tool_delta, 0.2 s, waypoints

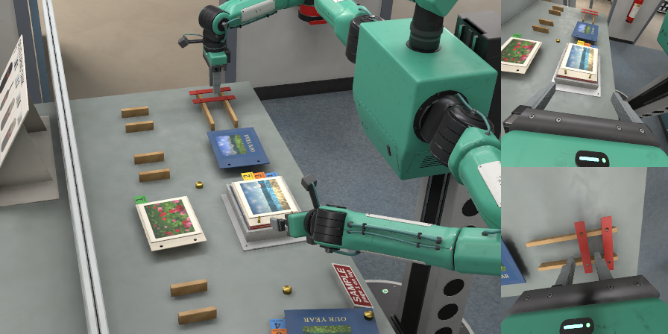R -76 1096 2025, 0 100 -2, -27 2 96, 38. L 139 1046 1330, -23 54 81, 96 0 27, 110. Base. Camera 1170, 2 57 82, 100 -3 0

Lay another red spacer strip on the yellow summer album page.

R500501503499501501500 L500500500 B500500500
